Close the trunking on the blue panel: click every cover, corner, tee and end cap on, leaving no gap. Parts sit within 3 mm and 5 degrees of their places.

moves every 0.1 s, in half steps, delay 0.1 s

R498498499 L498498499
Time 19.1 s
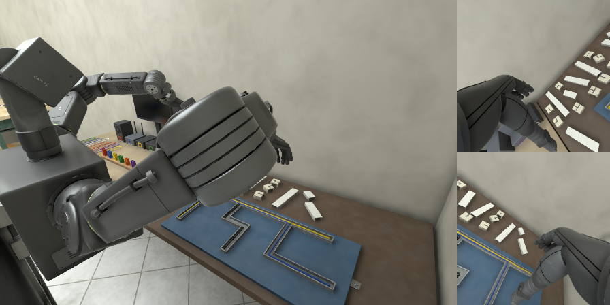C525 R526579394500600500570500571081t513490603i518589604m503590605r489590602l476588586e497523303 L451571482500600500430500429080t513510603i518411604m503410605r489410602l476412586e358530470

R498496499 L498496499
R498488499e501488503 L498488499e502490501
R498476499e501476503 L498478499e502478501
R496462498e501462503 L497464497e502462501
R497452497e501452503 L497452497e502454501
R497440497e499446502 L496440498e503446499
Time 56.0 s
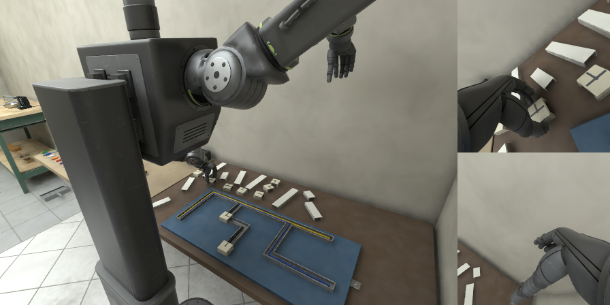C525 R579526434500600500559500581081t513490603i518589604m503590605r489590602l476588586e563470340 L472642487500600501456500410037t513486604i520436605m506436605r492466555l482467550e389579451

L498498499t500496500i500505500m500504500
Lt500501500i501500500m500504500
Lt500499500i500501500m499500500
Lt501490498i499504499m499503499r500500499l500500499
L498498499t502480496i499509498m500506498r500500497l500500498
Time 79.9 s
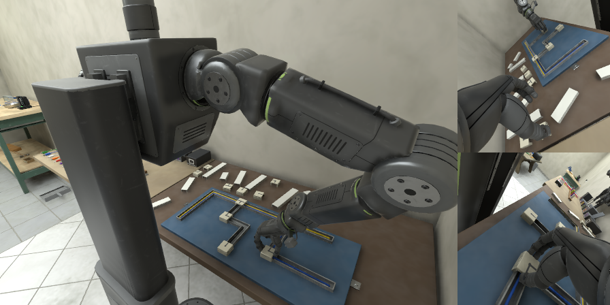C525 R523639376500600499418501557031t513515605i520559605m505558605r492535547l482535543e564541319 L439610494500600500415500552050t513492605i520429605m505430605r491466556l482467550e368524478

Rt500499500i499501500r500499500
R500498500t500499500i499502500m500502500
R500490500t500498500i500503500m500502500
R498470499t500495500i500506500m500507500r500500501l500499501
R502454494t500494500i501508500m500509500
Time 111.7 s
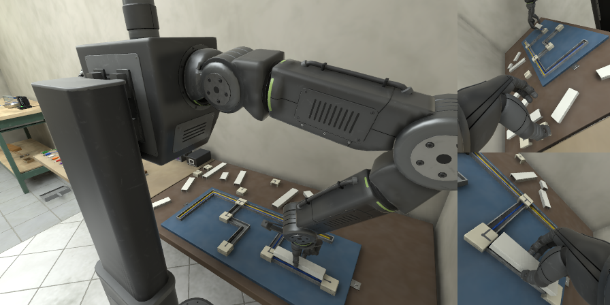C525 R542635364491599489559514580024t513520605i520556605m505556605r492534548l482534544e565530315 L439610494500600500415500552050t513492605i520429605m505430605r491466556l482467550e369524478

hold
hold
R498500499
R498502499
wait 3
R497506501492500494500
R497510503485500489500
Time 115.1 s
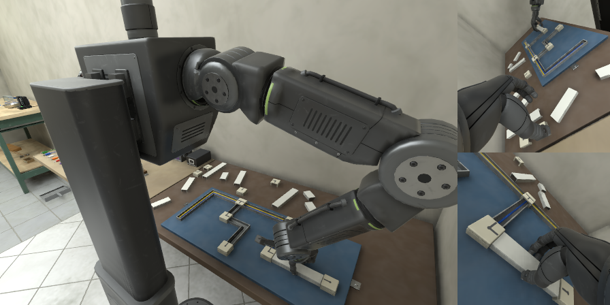C525 R541642364500600498560502580023t512519605i520554605m504554604r492536547l482535543e563538317 L438610494501600500415501552050t513492605i520429605m505430605r491466556l482467550e369524478

hold
R499512497t503529490i497487496m500488496
R500508496t501511498i499496499m500496499
R500506496t500499500i500501500m500501500
R500502496t500499500i501501500m500501500
R499498497t500498500i501502500m500502500
R497490497t500498500i500502500m500502500
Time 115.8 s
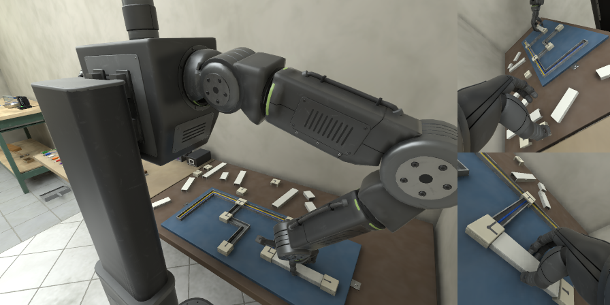C525 R541642364499600497559502580027t512516605i521556605m505556604r492536547l482535543e563538317 L439610494500600500415500552050t513492605i520429605m505430605r491466556l482467550e369524478

R497470497t500496500i500506500m500506500r500499501l500499501
R498454504t500492500i499512500m500511501r500499504
R502452542t500489500i499516500m500516501r500499503l500498504
R504466584l500499503
R508482622503498499500r500499504
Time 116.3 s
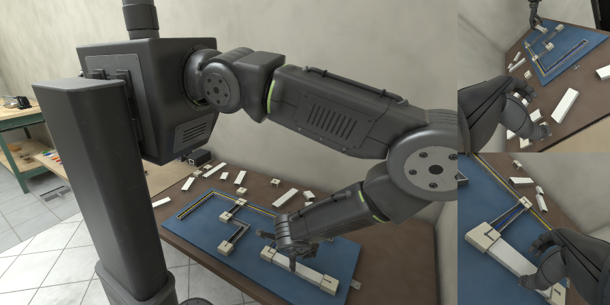C525 R541636365499600497559503580045t512509605i521567605m505567605r492535550l482534544e564534315 L439610494500600500415500552050t513492605i520429605m505430605r491466556l482467550e369524478

R507492639m501502500l501500504
R508496646t501500500r500499504e511566567
R508498648502498501500
R508498648
R506498648
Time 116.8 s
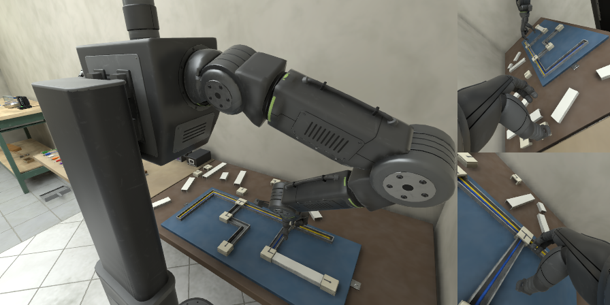C525 R543634394500600498559502581057t513504605i520574605m506574605r492533555l482533549e566545326 L439610494500600500415500552050t513492605i520429605m505430605r491466556l482467550e369524478

R506496648501498498500
R506496648e498550608
R506498648503498499500e496542613
R508498646503498499500
R508498646
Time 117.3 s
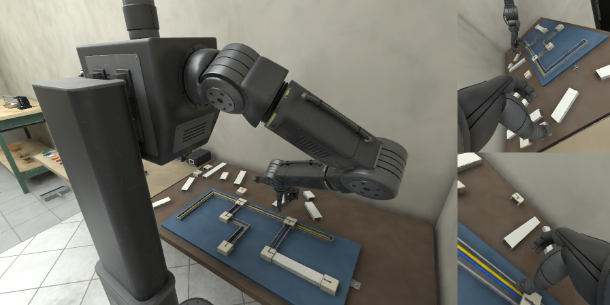C525 R544634429500600498558502582057t513504605i520574605m506574605r492533555l482533550e566558353 L439610494500600500415500552050t513492605i520429605m505430605r491466556l482467550e368524478

R508496646503498499500
R507498646e472518620
R507498646503498499500e466510622
R507502639e461504620
R508506627503498499500
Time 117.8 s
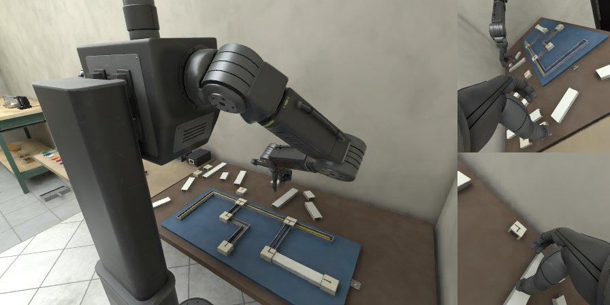C525 R546634461500600499556501583057t513505605i520574605m506574605r492533555l482533550e559562378 L439610494500600500415500552050t513492605i520429605m505430605r491466556l482467550e368524478

R507518598
R505528565
R504526532
hold
hold
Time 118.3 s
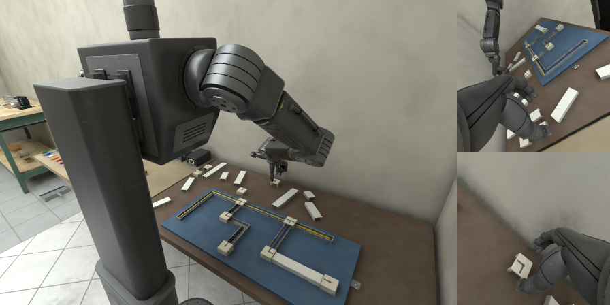C525 R546637478500600499556501583057t513505605i520574605m506574605r492533555l482533550e552563391 L438610495500600500415500552050t513492605i520429605m505430605r491466556l482467550e368524478

hold
hold
hold
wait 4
R502510494t500504500i500495500m500495500
R504522495501500503500
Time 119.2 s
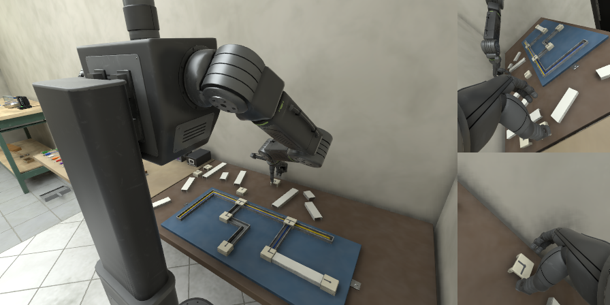C525 R547638478500600500556500583057t513505605i520574605m506574605r492533555l482533550e551564391 L439610494500600500415501552050t513492605i520429605m505430605r491466556l482467550e368524478

R502526494t500504500i500495500m500495500
R502520496t500504500i500495500m500495500
R499512497t500504500i500495500m500495500
Rt500504500i500495500m500495500
Rt500504500i500495500m500495500
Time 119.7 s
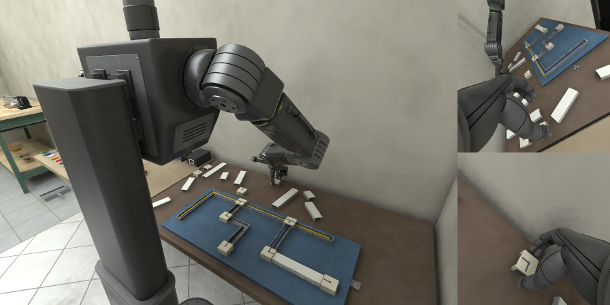C525 R547642478499600500556500583044t513510605i520567605m506566605r492533555l482533550e550565391 L439610495500600500415500552050t513492605i520429605m505430605r491466556l482467550e368524478

R502498496t500504500i500495500m500495500
Rt500504500i500495500m500495500
Rt500504500i500495500m500495500
Rt499500500i500495500m500499500
Rt500508499i499497500m500497499
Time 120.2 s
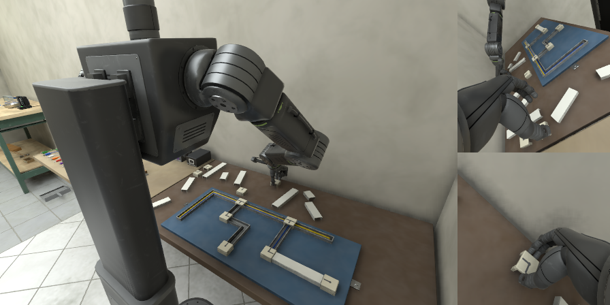C525 R547643478499600500556500583034t513514605i520560605m506560606r492533555l482533550e549565391 L439610494500600500415500552050t513492605i520429605m505430605r491466556l482467550e368524478

Rt501518496i499494498m499493497r500500498l500500498
Rt502526493i499491497m499490496
R501490498t502523494i499490497r500500497
R501480498t502523494i499488497m500488496l500500498
R501466498r500500498
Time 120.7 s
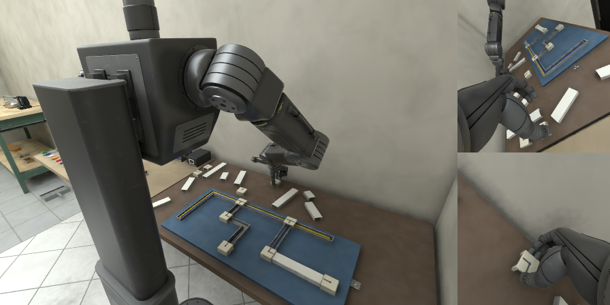C525 R547642478499600500556500583031t513516604i520560605m505559605r492533553l482533548e550565391 L439610495500600500415501552050t513492605i520429605m505430605r491466556l482467550e368524478

R497456492r500500498l501500498
R484450470e530484474
R470452442500502500500r500500498l500501498e537488453
R450466406e536498430
R437482376e530510413
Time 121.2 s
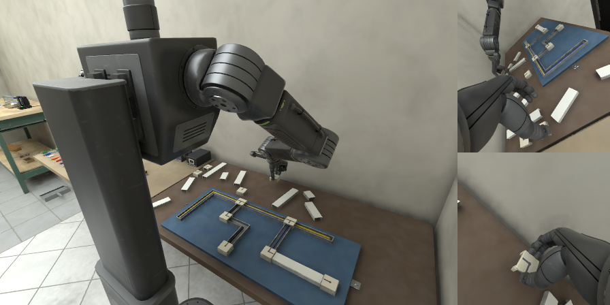C525 R545634474500600500556500583031t513516604i520559605m506559605r492533550l483533545e555563387 L439610495500600500415501552050t513492605i520429605m505430605r491466556l482467550e368524478

R427494359500502500500r499501498l500500498e520514404
R423500353e513516406
R423500353498502504500e508512408
R423502353496502509500e504508406
R424500354496504514500e502504408
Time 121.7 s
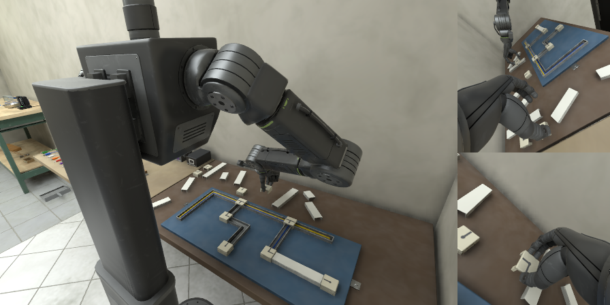C525 R531631446500600501557499582031t513516604i520559605m506559605r491534548l482534543e560565367 L438610494500600500415501552050t513492605i520429605m505430605r491466556l482467550e368524478

R426502354498504516500t503524494r500501499l500501500e499500409
R428502360498502516500e498498412
R433504370496502516500e494496420
R444510394496502514500e492496436
R460516420498502510500
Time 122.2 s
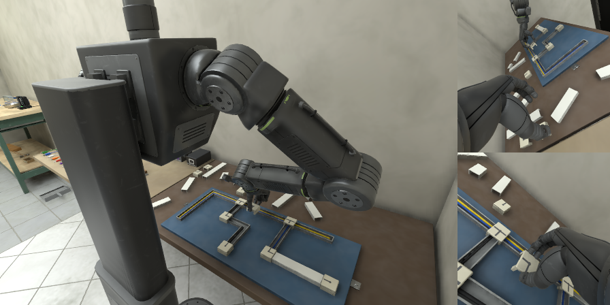C525 R514632414489599499559508581030t513516605i520559605m506559605r491535547l482535543e559565345 L439610494500600500415501552050t513492605i520429605m505430605r491466556l482467550e368524478

R476516453500500506500
hold
hold
hold
hold
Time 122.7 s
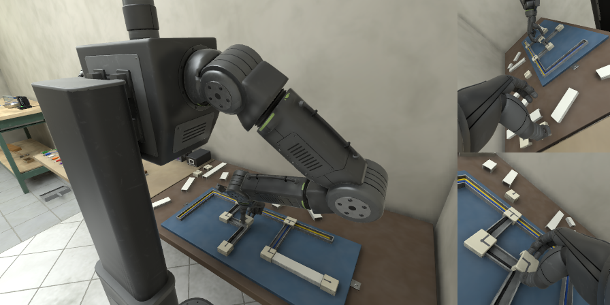C525 R510634407485599498558510580030t514516605i520559605m506559605r491535547l482535543e558565342 L439610494500600500415500552050t513492605i520429605m505430605r491466556l482467550e369524478

R500508496500498500500
R500516494502494501500
R499518493
R498514495
R493508497501500498500
R488504497500500494500
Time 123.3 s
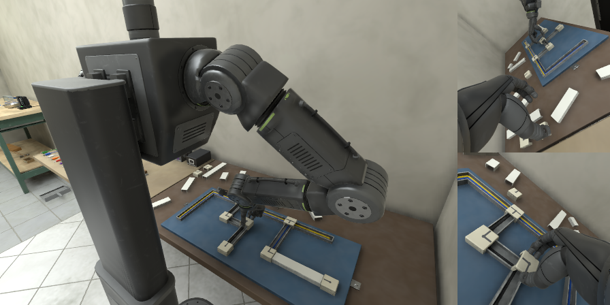C525 R510637406485599499556510582030t514516605i520559605m506559605r491535547l482535543e558565341 L439610494500600500415500552050t513492605i520429605m505430605r491466556l482467550e368524478

R486502496502500484500
R489504495504500476500
R493508497504500476500e468530498
R497512497502500484500e473522493
R499510497501500492500e482514490
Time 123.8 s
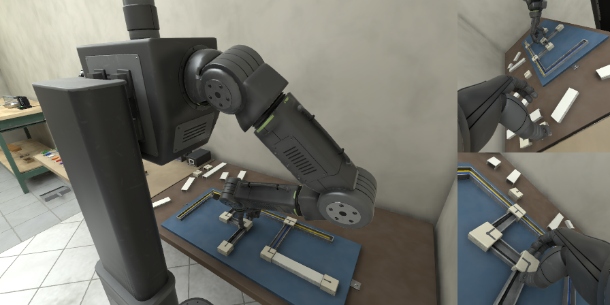C525 R508638406497600500557501582030t514516605i520559605m506559605r491535547l482535543e553571342 L439610494500600500415500552050t513492605i520429605m505430605r491466556l482467550e368524478

hold
hold
R501500498
Rt501523493i498488497r500501500
Rt501518496i499491498m499491498
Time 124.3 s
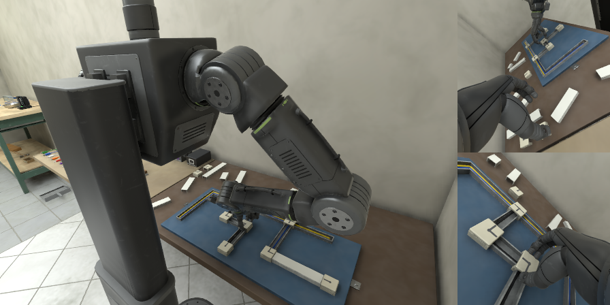C525 R508639406499600501557500582030t514516605i520559605m506559605r491535547l482535543e552571341 L439610494500600500415500552050t513492605i520429605m505430605r491466556l482467550e368524478

Rt500506499i500497499m500497499
R501502498t500499500i500501500m500501500r500499500e494502493
Rt500499500i500501500r500499500
Rt500499500i500502500m500502500
R499498497t500498500i500502500m500502500
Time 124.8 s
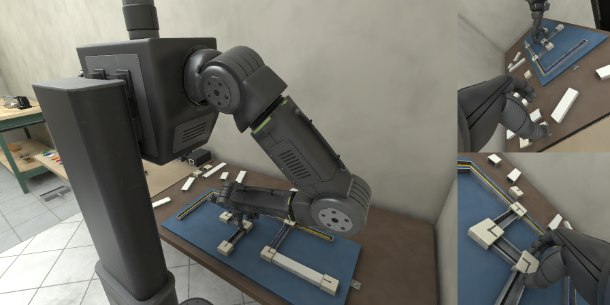C525 R508639406499600501557500582034t513514605i520561605m506560605r492535547l482535543e551572340 L439610494500600500415500552050t513492605i520429605m505430605r491466556l482467550e369524478

R500492496t500495500i500506500m500507500r500500501l500499501e495502487
R500470496t500494500i500508500m500508500r500498502l500500502e492500477
R499454493t500496500r500499505l500499503e490498468
R484460476494500504500l501498503e480500459
R470482457489500506500t499500500r500500503l501499504e468504452
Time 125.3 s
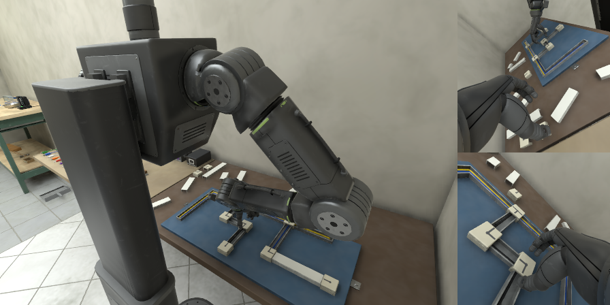C525 R508634405499600501557500582048t513508605i520569605m506569605r492533550l481534545e549571335 L439610494500600500415500552050t513492605i520429605m505430605r491466556l482467550e368524478

R472506458489500506500r500500502l500500503e465508459
R483520473r500500502e470508472
R495528491497500501500t500501500l500500501e478508484
R499528497r500500502l500500501e480508490
R501528498e482508490
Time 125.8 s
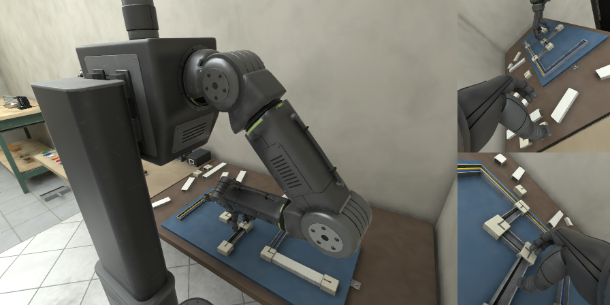C525 R504636400496600495557506582048t512508605i520570605m506569605r492533554l482534549e544573329 L438610494500600500415500552050t513492605i520429605m505430605r491466556l482467550e369524478

R500526496e482508490
Rm500502501l501499501
R499524493i500502501
hold
Rm500503502
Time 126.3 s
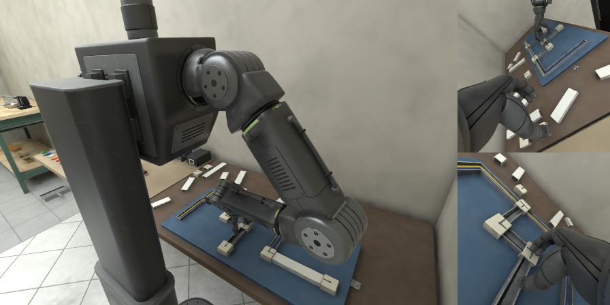C525 R504637400497600497557504582047t513509605i520569604m505568604r492533555l482533550e542573327 L438610494501600500415501552050t513492605i520429605m505430605r491466556l482467550e369524478

hold
R500518494t500497500i500505502m500506502
R500500494t500495500i500509501m501510502e493502495
R501482503i500510501m501511502e485502489
R505474541495500502500i500509500m501510501e464522502
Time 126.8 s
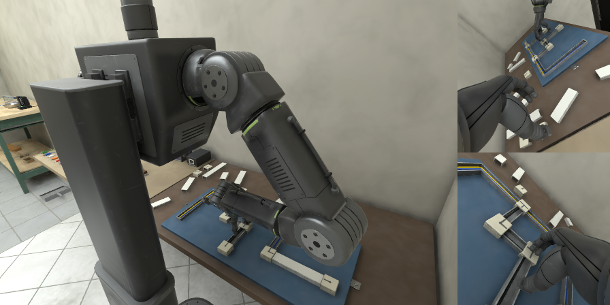C525 R504637399497600497557504582052t512506605i520571606m505571605r492533555l482533550e541573327 L438610494501600500415501552050t513492605i520429605m505430605r491466556l482467550e369524478

R508472586500500500500t500499500i500503500e440544525
R506482620i500498500m500498499e414562546
R506492637503500497500i500496500m500496499e393568564
R507496644m500495500e380564580
R509498645505500498500m500497500e400554599
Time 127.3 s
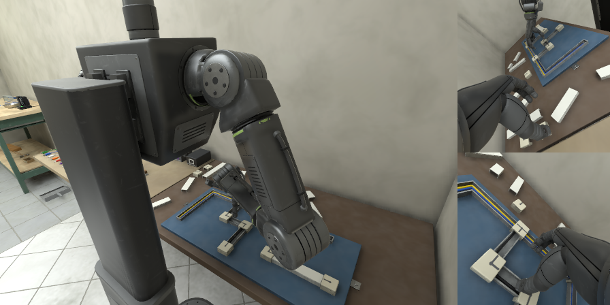C525 R505633423498600496557505582058t512504605i520575606m506575605r492533555l482533550e523585336 L439610495500600500415500552050t513492605i520429605m505430605r491466556l482467550e369524478

R511498645505500498500e436538616
R509498645506500496500e478522632
R510500638e495508632
R510506628506500496500e497500622
R507518598
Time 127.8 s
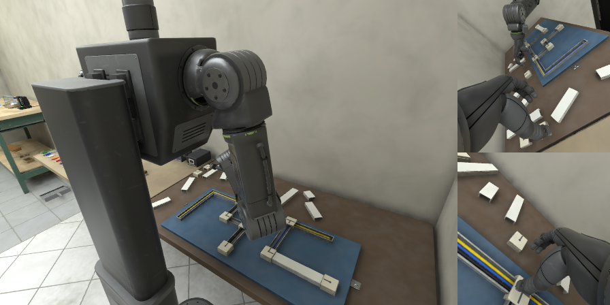C525 R507634454499600498557502582057t512504605i520574606m506574605r492533555l482533550e515590361 L439610495500600500415500552050t513492605i520429605m505430605r491466556l482467550e369524478

R504526569
R501522535
R501512513
hold
hold
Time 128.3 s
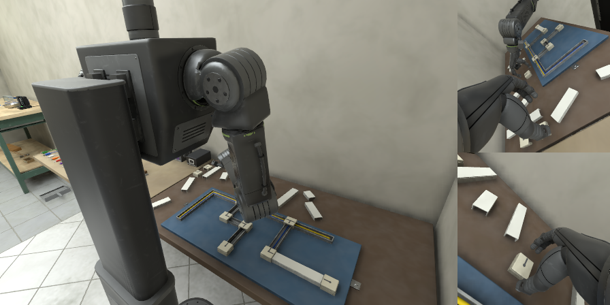C525 R507638463500600500557500582057t512504605i520574606m506574605r492533555l482533550e513590370 L439610494500600500415500552050t513492605i520429605m505430605r491466556l482467550e368524478

hold
R503512499503498499500t500502500i500499500m500497500
R503524499t500504500i500497500m500495500
R503528499m500495500
R501522498t500504500i500497500m500495500
Rt500504500i500497500m500495500
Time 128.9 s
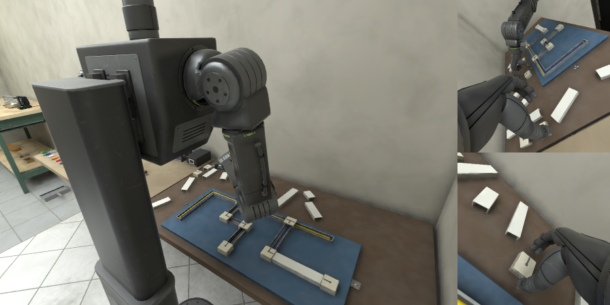C525 R508641463501600501556499583051t512507605i520572606m506570606r492533555l482533550e513590370 L439610495500600500415501552050t513492605i520429605m505430605r491466556l482467550e368524478

Rt500504500i500496500m500495500
Rt500504500m500494500
Rt500504500i500496500m500494500
Rt500504500i500495500m500494500
Rt500504500i500495500m500494500
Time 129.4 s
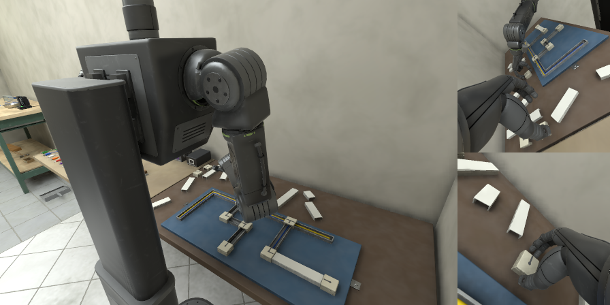C525 R508643463500600501556499583038t513513605i520567606m506561606r492533555l482533550e513590370 L439610494500600500415501552050t513492605i520429605m505430605r491466556l482467550e368524478

Rt500499500i500494500m500499500
Rt500499500i500494500
Ri500493499
Ri500493500
Rt500504499i500498499m500498499
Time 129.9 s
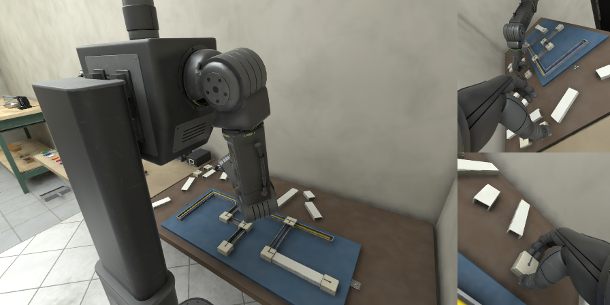C525 R508642463500600501556499583035t513512605i520559606m506560606r492533555l482533550e513590370 L439610494500600500415501552050t513492605i520429605m505430605r491466556l482467550e368524478

Rt501514498i500495499m499494498r500501499l500500499
Rt502523495i499492497m499490496r500500497l500500498
Rt502525494i499489497m499489496
Ri498488496m500488496l501500498
R501492498r500500498l501500498
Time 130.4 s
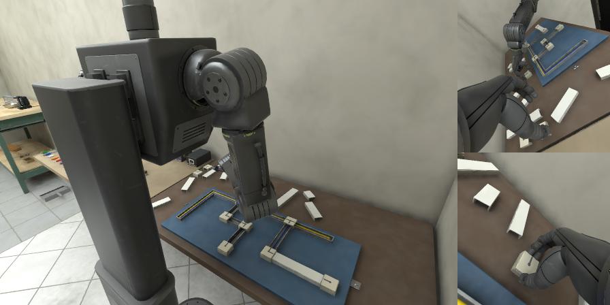C525 R508643463500600501556499583031t513515604i520558605m505558605r492533553l482533548e513590370 L439610494500600500415501552050t513492605i520429605m505430605r491466556l482467550e368524478

R501482498r500500498
R501468498i499488497r500500498l500500498
R502456494500498500500
R516452478500486500500m499489496r500500498l500500498
R536454456500470500500
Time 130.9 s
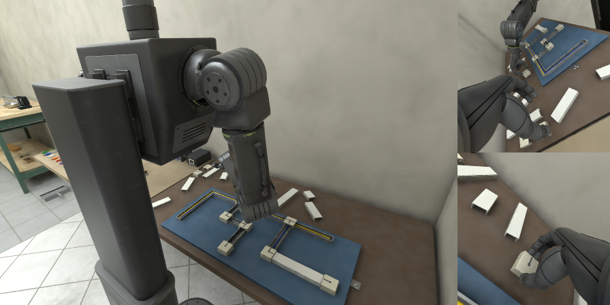C525 R508638463500600501556499583030t513514604i520557605m506558605r492533551l482533546e514590369 L439610495500600500415501552050t513492605i520429605m505430605r491466556l482467550e368524478

R561466426500454500500e605480420
R581480404500444500500e632460397
R594492390500438500500r500501499l500501499
R598498385500436500500
R599498383500434500500
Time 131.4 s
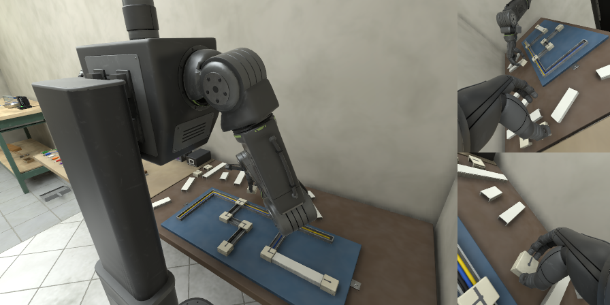C525 R520632449501600501528499596030t513514604i520557605m505558605r492533549l482533544e534584353 L439610494500600500415501552050t513492605i520429605m505430605r491466556l482467550e368524478

R598500385500434500500
R599500383502434501500r499501499l500501499
R598500385504436502500
R593498391506442502500
R586498402508448501500
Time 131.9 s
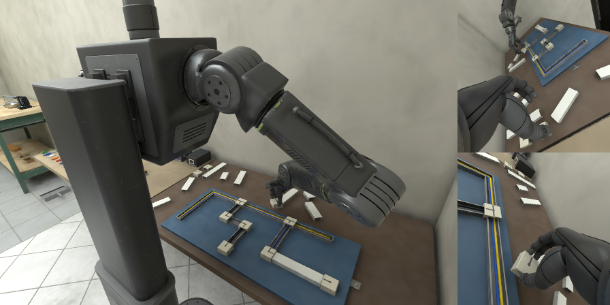C525 R540632425500600502479498598030t513514604i520557605m505558605r492535548l482534543e561559335 L439610494500600500415501552050t513492605i520429605m505430605r491466556l482467550e368524478

R584500407509454499500
R588500404510450498500r500501499e505454461
R590500399512446498500
R588498398513442499500
R584500403514444497500
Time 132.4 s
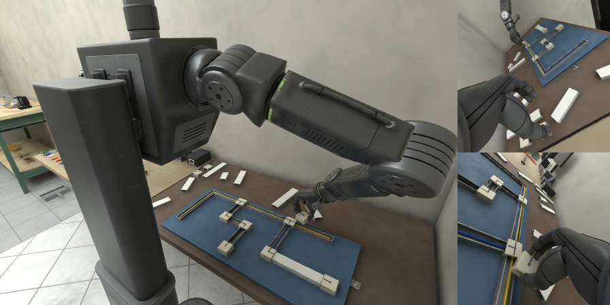C525 R559632404499600507444494582030t513514604i520557605m505558605r491535547l482535543e567543327 L439610494500600500415500552050t513492605i520429605m505430605r491466556l482467550e368524478

R568506420512452496500
R551514439510462498500
R529512462505476498500
R512508481
hold
